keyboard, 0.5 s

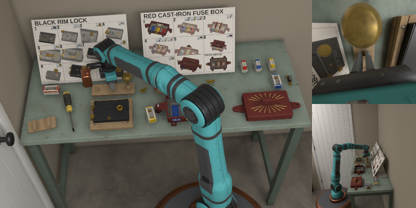R -256 1488 1289, 0 100 0, 22 0 -98, 10. Camera 1521, -3 78 62, 100 4 0

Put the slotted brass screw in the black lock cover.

> a1 r21 x10
